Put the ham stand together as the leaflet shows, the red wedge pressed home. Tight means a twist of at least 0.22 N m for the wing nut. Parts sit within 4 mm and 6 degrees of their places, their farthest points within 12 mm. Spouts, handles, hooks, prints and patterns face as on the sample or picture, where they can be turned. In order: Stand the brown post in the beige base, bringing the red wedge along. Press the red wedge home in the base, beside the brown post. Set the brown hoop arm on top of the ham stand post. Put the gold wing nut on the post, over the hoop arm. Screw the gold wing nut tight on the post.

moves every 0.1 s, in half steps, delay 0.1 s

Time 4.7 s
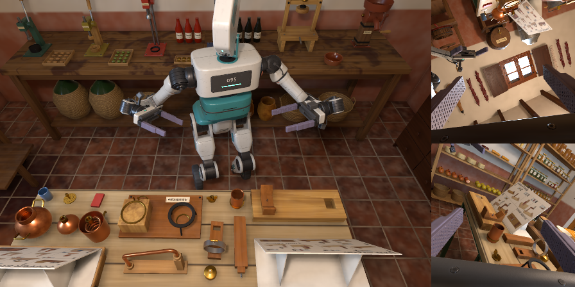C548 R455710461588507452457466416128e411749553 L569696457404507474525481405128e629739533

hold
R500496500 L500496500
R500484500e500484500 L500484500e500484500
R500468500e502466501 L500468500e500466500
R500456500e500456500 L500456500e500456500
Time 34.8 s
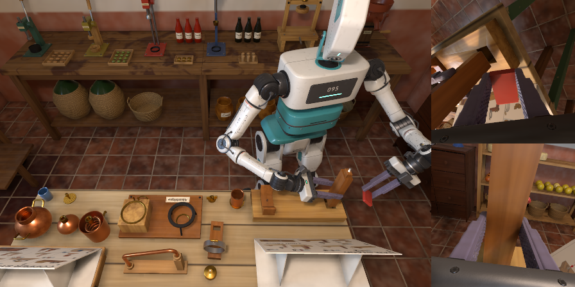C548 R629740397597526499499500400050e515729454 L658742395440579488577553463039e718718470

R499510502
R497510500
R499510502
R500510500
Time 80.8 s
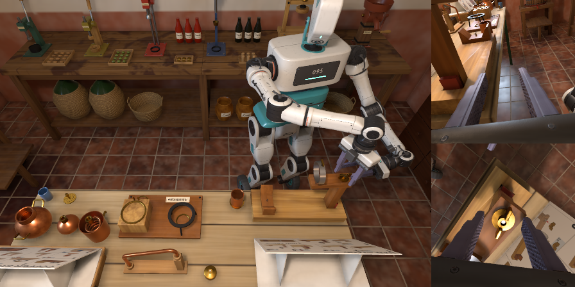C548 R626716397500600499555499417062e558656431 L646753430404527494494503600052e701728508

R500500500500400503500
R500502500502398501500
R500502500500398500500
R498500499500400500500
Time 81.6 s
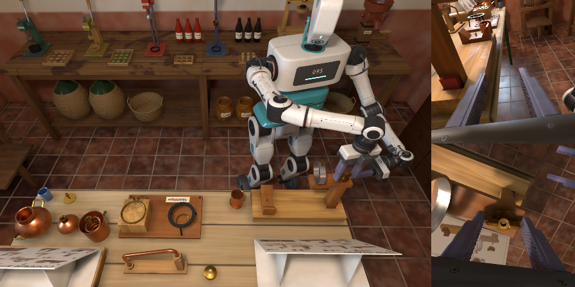C548 R626716397500600499598500519062e559657431 L646753430404527494494503600052e701728508

hold
R501500498500500500460
R500500500500500500460
R500500500500500500460
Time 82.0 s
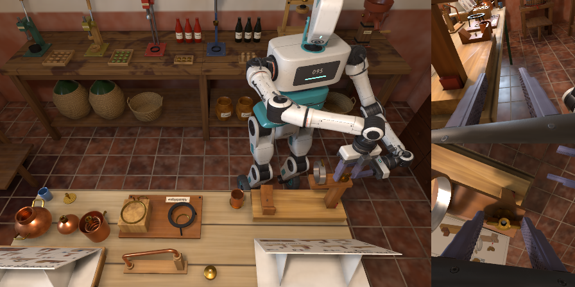C548 R626716397500600499598500520062e559657431 L646753430404527494494503600052e701728508

R500500500500500500460
R500500500500504500490
R500500500500536500490
R500500500500576500490
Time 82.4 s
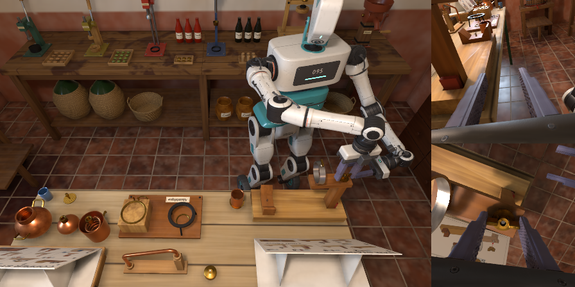C548 R626716397500600499599500515051e559657431 L646753430404527494494503600052e701728508

R500500500500598500500
R500500500500602500500
R500500500500602500500
R500500500498602499500
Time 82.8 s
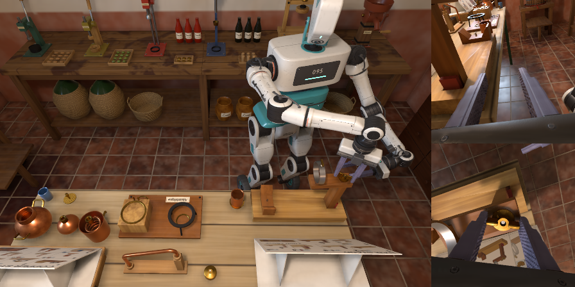C548 R626716397500600500583500445051e559657431 L646753430404527494494503600052e701728508

R500500500498602499500
R501500498498602499500
R501500498498602499500e500492500
R500500497498602499500
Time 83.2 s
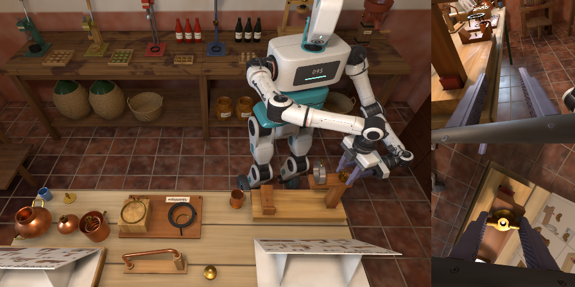C548 R626716397500600500520500402051e559657431 L646753430404527494494503600052e701728508

R498500499497602500500
R498500499497602500500
R500500497497602500500
R500500497499602502500
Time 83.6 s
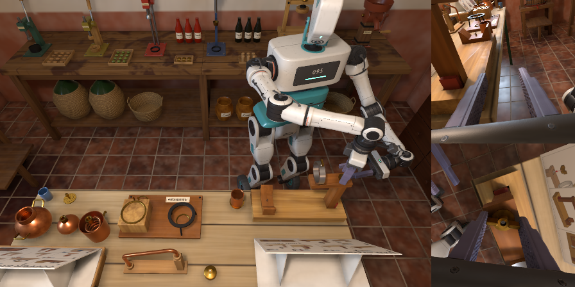C548 R626716397501600500445500417051e558655431 L646753430404527494494503600052e701728508

R500500497499602502500
R500500500499600502500
R498500499499566502500
R498500499497526503500
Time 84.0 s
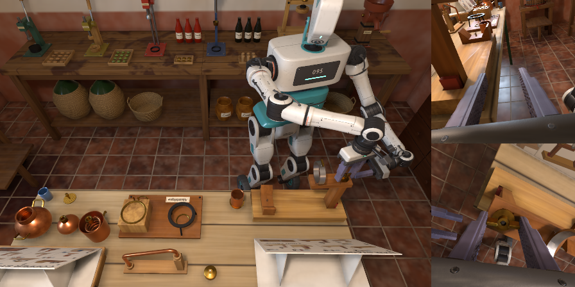C548 R626716397501600500403501476051e559655431 L646753430404527494494503600052e701728508

hold
hold
R498500499499498502511
hold
hold
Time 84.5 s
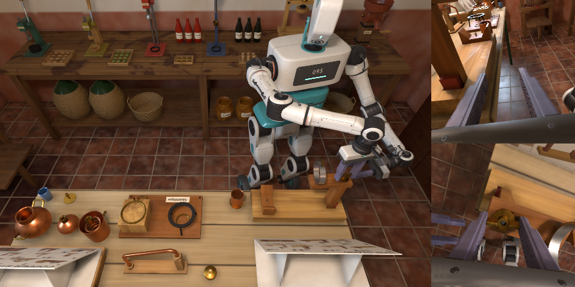C548 R626716397501600500402501481051e558655431 L646753430404527494494503600052e701728508

hold
hold
R500500500499500502500
R502500501499498502500
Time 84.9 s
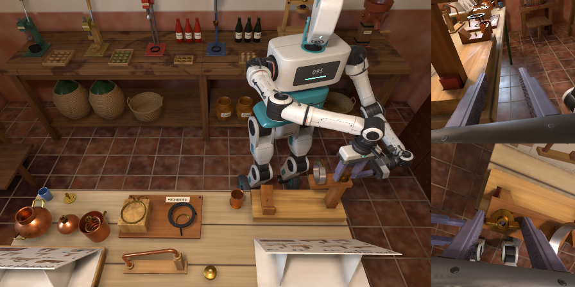C548 R626716397501600500402500480062e558655431 L646753430404527494494503600052e701728508

R502500501499466502500
R500500500500424500500
R500500500500402500500
R500500500500398500500
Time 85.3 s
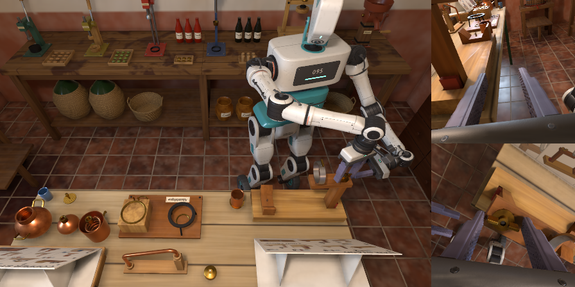C548 R626716397500600499411500454062e559655431 L646753430404527494494503600052e701728508

R500500500500398500500
R500500500500398500500
R500500500499398502500
R500500500499398502500
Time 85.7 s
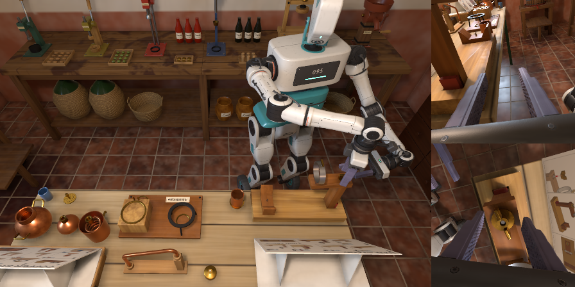C548 R626716397500600499470499405062e559656431 L646753430404527494494503600052e701728508

R500500500500398500500
R500500500502398501500
R500500500502398501500
R502500501500398500500
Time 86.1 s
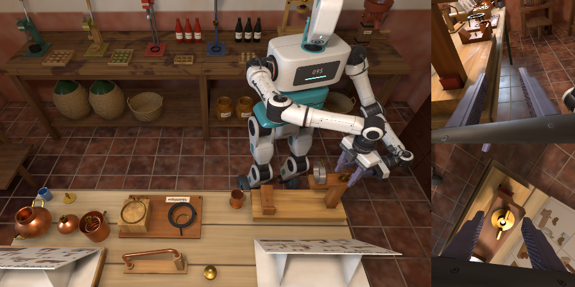C548 R626716397500600499547499412062e559657431 L646753430404527494494503600052e701728508

R500500500500398500500
R498500499499398502500
R500500500499398502500
R502500501500402500500
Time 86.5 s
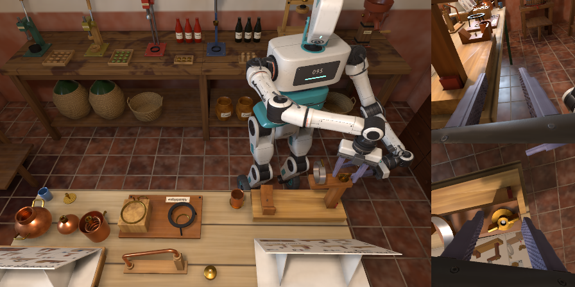C548 R626716397500600499596500471062e559657431 L646753430404527494494503600052e701728508

R500500500500434500500
R498500499500474500500
R500500500
hold
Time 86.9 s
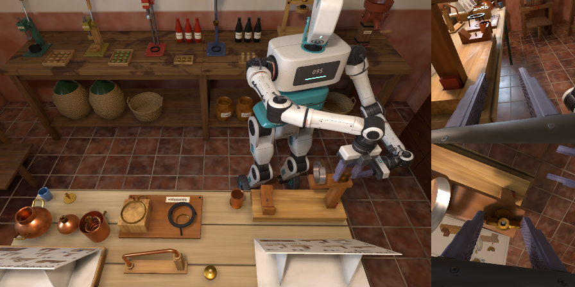C548 R626716397500600499598500520062e559658431 L646753430404527494494503600052e701728508

R500500500500502500460
R500500500500502500460
R500500500500500500460
hold
R500500500500500500490
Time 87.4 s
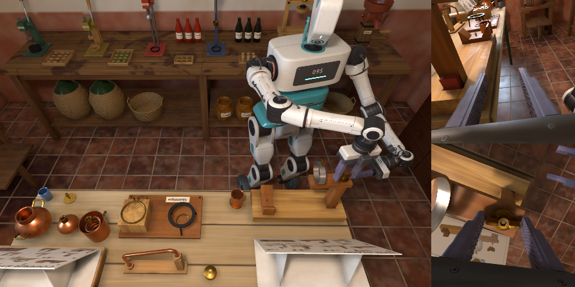C548 R626716397500600499598500519052e559658431 L646753430404527494494503600052e701728508

R500500500500500500490
R500500500500502500490
R500500500500536500500
R500500500500578500500
R500500500500596500500
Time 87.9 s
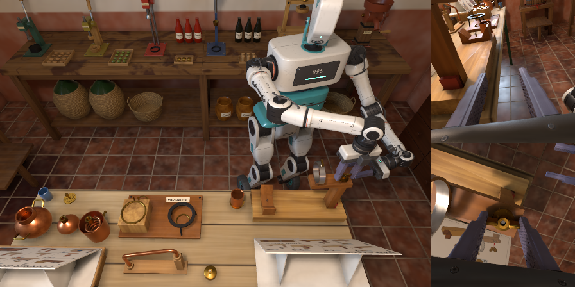C548 R626716397500600499600500508051e559658431 L646753430404527494494503600052e701728508

R500500500500600500500e499490502
R500500500500602500500
R500500500500602500500
R500500500498602499500
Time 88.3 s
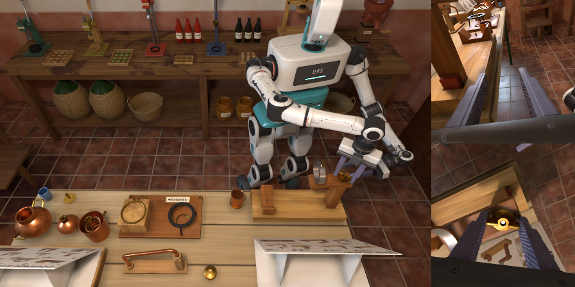C548 R626717397500600500578500437051e559656431 L646753430404527494494503600052e701728508

R500500500498602499500
R501500498500602500500
R501500498500602500500
R500500500497602500500
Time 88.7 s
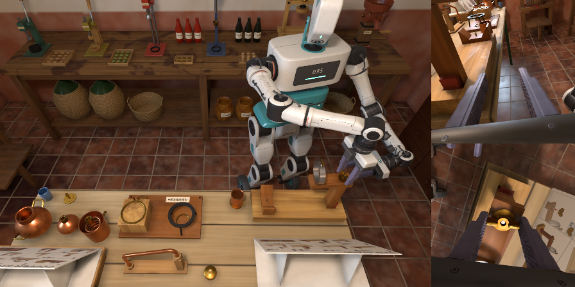C548 R626717397500600500510500401051e559656431 L646753430404527494494503600052e701728508

R498500499497602500500
R500500497498602499500
R500500497497602500500
R498500499499580502500
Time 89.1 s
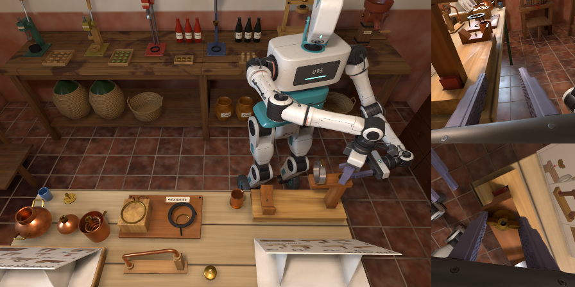C548 R626717397501600500437500422051e559655431 L646753430404527494494503600052e701728508

R498500499499550502500
R498500499499536502500
R498500499499534502500
R498500499499534502500
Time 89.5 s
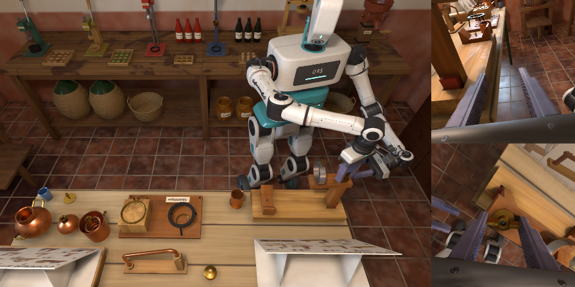C548 R626717397501600500409501459051e558655431 L646753430404527494494503600052e701728508

R498500499499532502500
R498500499499522502500
hold
hold
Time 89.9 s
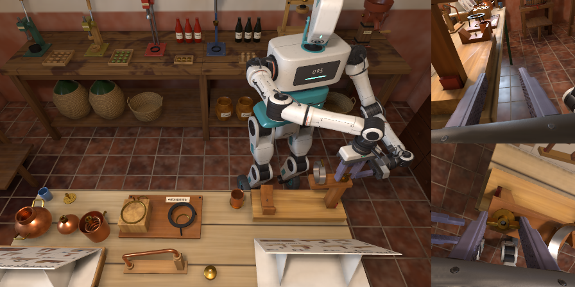C548 R626717397501600500402501480051e558655431 L646753430404527494494503600052e701728508

R498500499497500503511
hold
hold
R498500499499500502500
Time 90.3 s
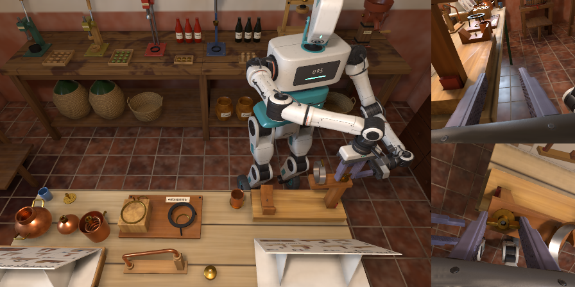C548 R626717397501600500402501481051e558655431 L646753430404527494494503600052e701728508

hold
hold
R502500501499496502500
R502500501499464502500
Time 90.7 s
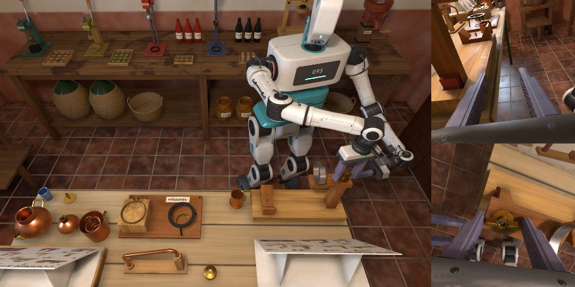C548 R626717397500600500402500481062e558655431 L646753430404527494494503600052e701728508

R500500500500424500500
R500500500500404500500
R500500500500398500500
R502500501500398500500
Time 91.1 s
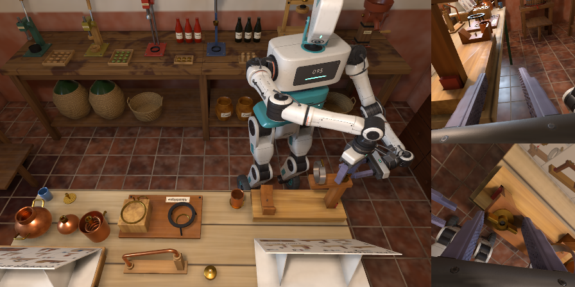C548 R626717397500600499422499437062e559655431 L646753430404527494494503600052e701728508

R500500500500398500500
R500500500499398502500
R500500500499398502500
R500500500500398500500
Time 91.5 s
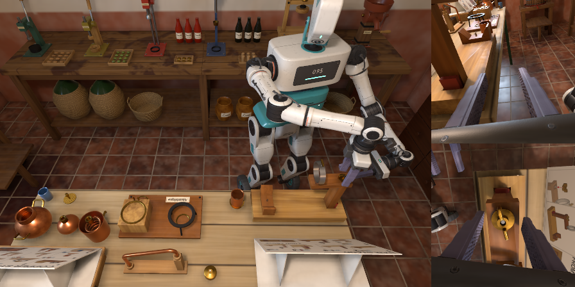C548 R626717397500600499489499401062e558656431 L646753430404527494494503600052e701728508

R500500500502398501500
R500500500502398501500
R500500500500398500500
R500500500499398502500
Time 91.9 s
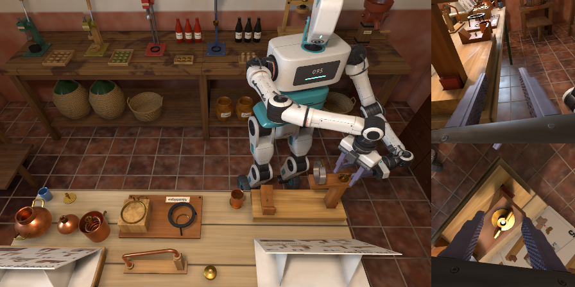C548 R626717397500600499563500422062e559657431 L646753430404527494494503600052e701728508

R500500500499398502500
R500500500500398500500
R500500500500402500500
R500500500500434500500
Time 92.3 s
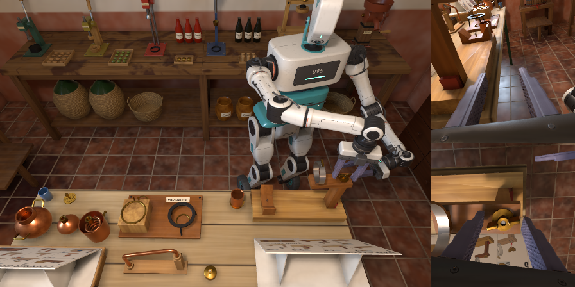C548 R626717397500600499599500490062e558657431 L646753430404527494494503600052e701728508

R500500500500474500500
hold
R500500500
R500500500500502500460
R500500500500500500460
R500500500500500500460
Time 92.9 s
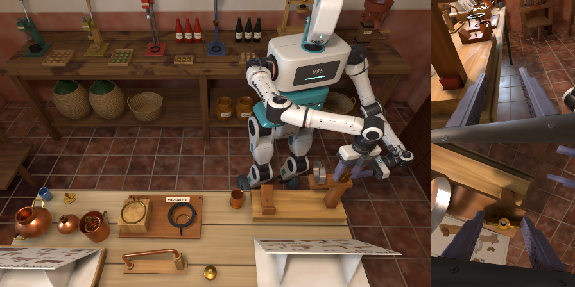C548 R626717397500600499598500519062e558658431 L646753430404527494494503600052e701728508

hold
R500500500500500500460
R500500500500500500490
R500500500500504500490
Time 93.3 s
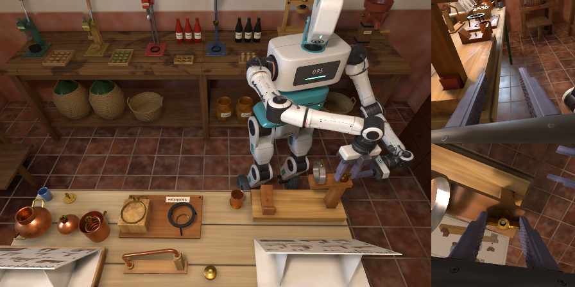C548 R626717397501600499598500520051e558658431 L646753430404527494494503600052e701728508

R500500500500536500490
R500500500500576500500
R500500500500596500500
R500500500500602500500
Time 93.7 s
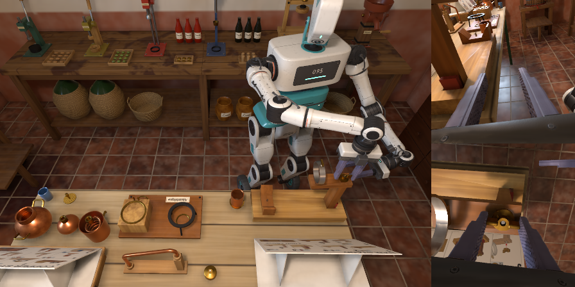C548 R626717397500600499598500481051e558657431 L646753430404527494494503600052e701728508

R500500500500602500500
R500500500500602500500e502490501
R500500500500602500500
R500500500500602500500
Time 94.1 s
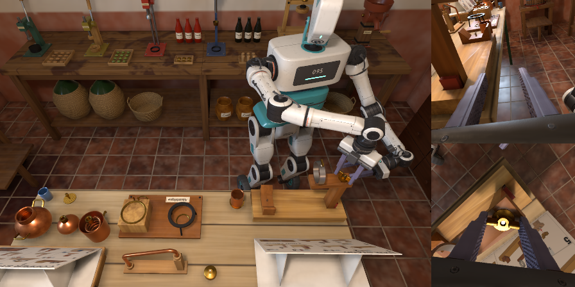C548 R626717397500600500556500417051e559656431 L646753430404527494494503600052e701728508

R500500500498602499500
R500500500498602499500
R500500497500602500500
R500500497500602500500
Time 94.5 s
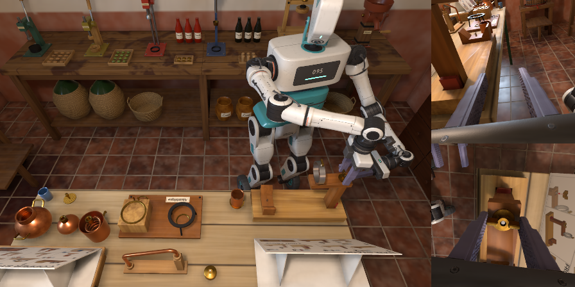C548 R626717397500600500481500402051e559656431 L646753430404527494494503600052e701728508

R500500500497602500500
R500500500497600500500
R500500497499578502500
R500500497499552502500
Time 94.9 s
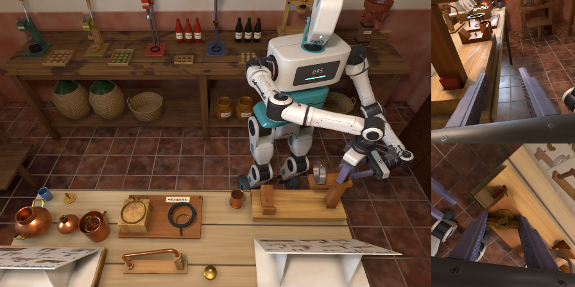C548 R626717397500600500419500441051e559655431 L646753430404527494494503600052e701728508

R498500499497538500500
R498500499497534500500
R498500499499534502500
R498500499499532502500
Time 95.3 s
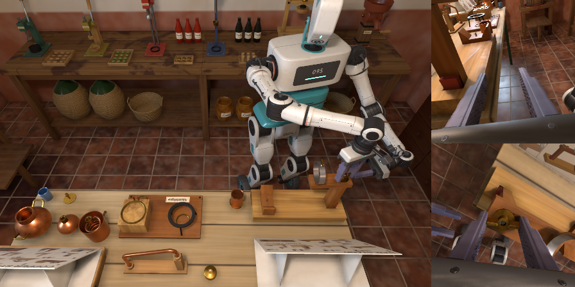C548 R626717397501600500405501468051e558655431 L646753430404527494494503600052e701728508

R500500500499522502500
hold
hold
R498500499499500502511
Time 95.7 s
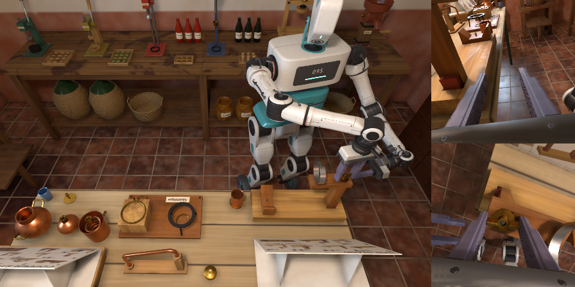C548 R626717397501600500402501481051e558655431 L646753430404527494494503600052e701728508

hold
hold
hold
R502500501499496502500
R502500501499464502500
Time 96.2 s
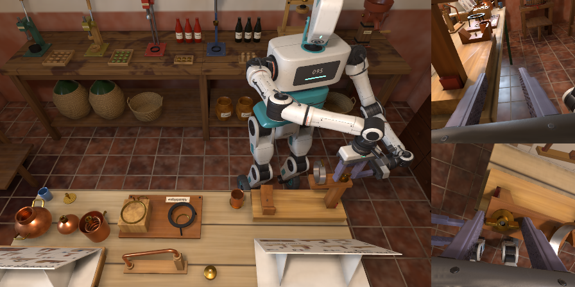C548 R626717397500600500402500481062e558655431 L646753430404527494494503600052e701728508

R500500500499424502500
R500500500500404500500
R500500500500398500500
R500500500500398500500
